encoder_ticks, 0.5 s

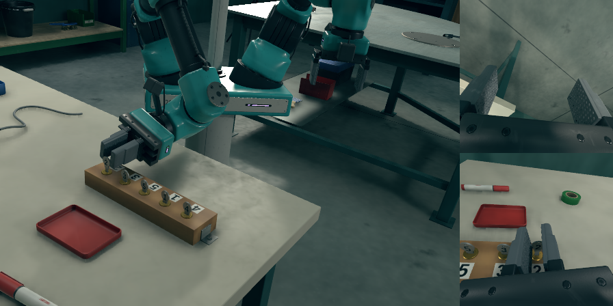R joints -5 54 90 56 -77 120, 747 -319 919, 64 -76 -13, -70 -65 30, 16. L joints -18 26 114 -26 49 21, 551 170 1007, 0 0 -100, 27 96 0, 94. Camera 1447 -294 1289, -86 23 -45, 20 97 12
1996,2667,3073,2681,1171,3418,16,1848,2348,3343,1756,2605,2282,94

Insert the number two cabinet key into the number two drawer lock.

2000,2662,3045,2760,1231,3369,9,1848,2349,3343,1756,2606,2282,94
